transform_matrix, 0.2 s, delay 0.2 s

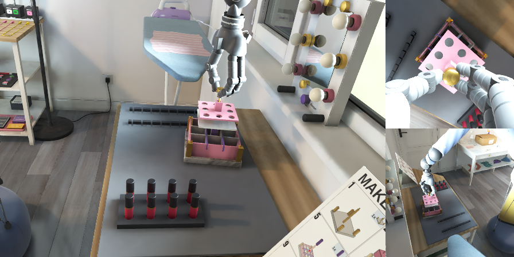R 539 -902 984, 0 1 -100, -24 -97 -1, 18, tips 0 -22 176, 15 20 178, -15 19 178. Base. Camera -220 -1343 1337, 71 49 -50, 61 -78 11
matrix: 0.971 -0.238 -0.004 0.539 -0.238 -0.971 0.011 -0.902 -0.006 -0.010 -1.000 0.984; gripper: 0.018; thumb: 0.000 -0.022 0.176; index: 0.015 0.020 0.178; middle: -0.015 0.019 0.178
base: 0.000 0.000 0.000

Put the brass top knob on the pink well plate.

matrix: 0.971 -0.239 -0.009 0.538 -0.239 -0.971 0.005 -0.902 -0.010 -0.002 -1.000 0.983; gripper: 0.003; thumb: 0.000 -0.007 0.171; index: 0.015 0.007 0.174; middle: -0.015 0.009 0.174
